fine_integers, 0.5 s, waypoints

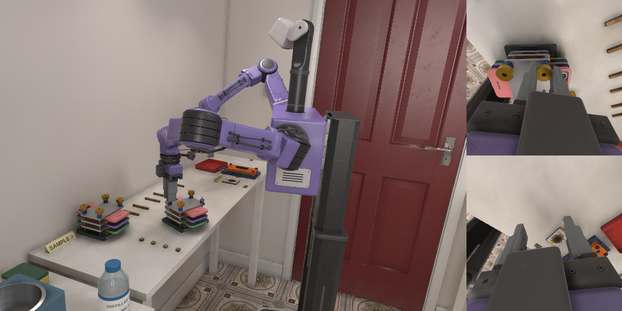R 402 -240 167, 0 0 -100, 61 -79 0, 60. L 452 139 106, 0 0 -100, 67 -74 0, 24. Base. Camera 123 1192 566, 11 -96 -27, -99 -13 6
40189,-23996,16713,-29753,-10079,-29,5952,45174,13927,10585,29334,11234,-20,2384,0,0,0

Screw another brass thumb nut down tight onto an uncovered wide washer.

40172,-23990,16719,-29746,-10099,-35,5952,45166,13945,10582,30344,-8151,-16,1965,2,1,2
